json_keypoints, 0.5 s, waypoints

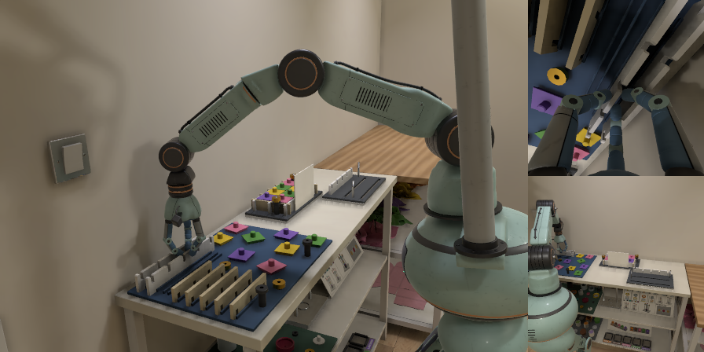R 569 253 55, 0 -1 -100, 100 1 0, 17, tips 0 -16 147, 15 9 147, -15 8 146. Base. Camera -109 1051 537, 47 -84 -28, -88 -48 -4
{"arm": {"points": [569.5, 253.2, 174.8, 550.5, 252.5, 54.8, 587.8, 252.7, 54.7], "thumb": [0.0, -15.8, 146.5], "index": [14.8, 8.9, 146.5], "middle": [-14.6, 8.4, 146.3]}, "base": [0.0, 0.0, 0.000]}

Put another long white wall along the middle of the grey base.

{"arm": {"points": [569.3, 253.3, 172.6, 554.0, 252.5, 52.6, 584.1, 252.6, 52.5], "thumb": [0.0, -14.3, 146.8], "index": [7.5, 4.2, 146.6], "middle": [-13.7, 7.9, 146.7]}}
